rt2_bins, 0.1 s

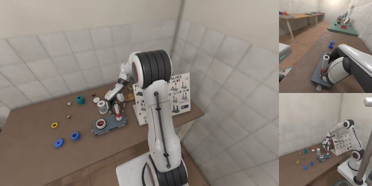R 475 86 107, -45 1 -89, 2 100 0, 14, tips 22 41 176, 22 89 178, 10 64 89, -14 61 79, -31 59 72. Base. Camera 16 124 737, 64 -28 -71, -40 -92 0

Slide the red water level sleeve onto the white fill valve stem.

0 128 128 124 128 128 128 255 128 128 128 128 128 128 128 128 128 128 128 128 128 128 128 128 128 128
